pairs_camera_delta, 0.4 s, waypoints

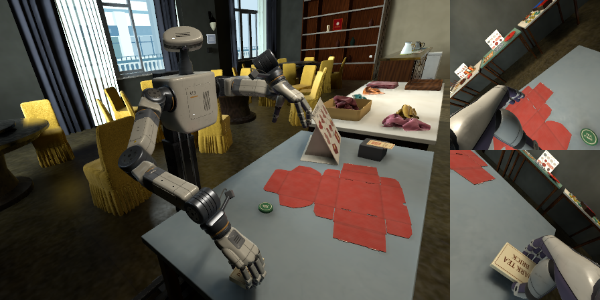R 56 327 616, 8 91 41, 85 15 -51, 51, tips 16 12 124, 21 78 125, 4 78 125, -13 78 121, -28 75 109. L 225 -98 797, 8 91 40, -75 -21 63, 96, tips 15 12 123, 21 -106 124, 4 -106 125, -13 -107 122, -28 -104 102. Base. Camera 597, -8 -91 -40

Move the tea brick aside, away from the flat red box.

R: position x=+2 y=+30 z=+13 rotation rx=-0.5 ry=+0.0 rz=+0.4 grip=-15 thumb thumb_x=+0 thumb_y=+15 thumb_z=-2 index index_x=+0 index_y=-8 index_z=-1 middle middle_x=+0 middle_y=-5 middle_z=-1 ring ring_x=+0 ring_y=-2 ring_z=+0 little little_x=+0 little_y=+0 little_z=+0 | L: position x=+0 y=+0 z=+0
